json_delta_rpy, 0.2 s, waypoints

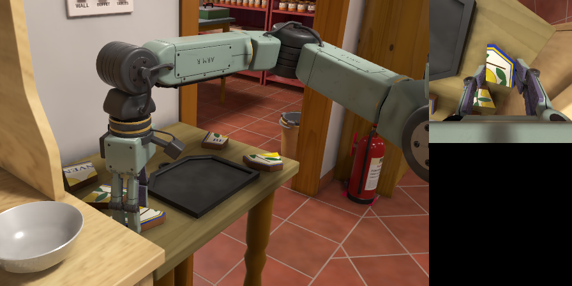R 621 251 25, 0 0 -100, -51 86 0, 57. Base. Camera 152 592 409, 60 -69 -41, -74 -67 4

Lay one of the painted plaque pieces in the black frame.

{"arm": {"position": {"x": 0.5, "y": -1.5, "z": 12.7}, "rotation": {"roll": 0.1, "pitch": 0.0, "yaw": 0.5}, "grip": 0.39}, "base": {"forward": -0.4, "left": 0.0, "turn_left": 0.0}}
